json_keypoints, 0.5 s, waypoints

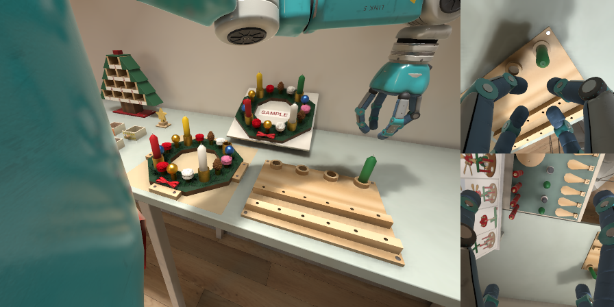R 521 -256 406, 0 0 -100, 0 100 0, 126, tips 0 -73 123, 72 0 123, 0 72 123, -72 0 123. L 590 219 150, -1 1 -100, 68 -73 -1, 30, tips 0 22 123, 22 0 123, 0 -22 123, -23 0 123. Base. Head 57 31. Camera 126 75 315, 47 72 -51, 83 -55 0
{"right": {"points": [521.0, -255.6, 526.3, 521.0, -328.6, 406.3, 521.0, -182.5, 406.3], "thumb": [0.0, -72.6, 123.2], "index": [72.4, 0.0, 123.3], "middle": [0.0, 72.4, 123.3], "ring": [-72.4, 0.0, 123.3]}, "left": {"points": [590.8, 217.7, 269.6, 607.2, 200.2, 149.4, 572.8, 236.9, 149.8], "thumb": [0.0, 22.0, 122.8], "index": [22.0, 0.0, 122.9], "middle": [0.0, -21.7, 122.9], "ring": [-22.6, 0.0, 123.5]}, "base": [0.0, 0.0, 0.000], "head": [0.988, 0.540]}

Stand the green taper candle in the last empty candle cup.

{"right": {"points": [520.6, -255.3, 526.5, 520.7, -328.3, 406.5, 520.6, -182.2, 406.6], "thumb": [0.0, -72.5, 123.2], "index": [72.3, 0.0, 123.3], "middle": [0.0, 72.3, 123.3]}, "left": {"points": [602.4, 210.0, 266.6, 619.6, 192.5, 146.5, 585.4, 228.9, 146.8], "thumb": [0.0, 21.3, 122.7], "index": [22.1, 0.0, 122.9], "middle": [0.0, -21.8, 122.9], "ring": [-22.7, 0.0, 123.5]}}
